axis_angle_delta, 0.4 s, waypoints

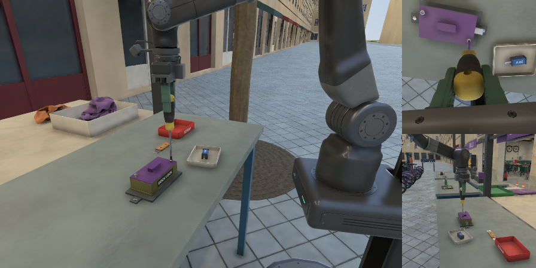R 560 33 228, 0 -1 -100, -1 -100 1, 31. Base. Camera 364 643 404, 16 -91 -38, -99 -17 0

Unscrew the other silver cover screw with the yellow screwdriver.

position: 0.1 0.0 0.5; rotation: 0.00 -0.01 -1.00 28.7; gripper: 0.0
base: 0.0 0.0 0.0
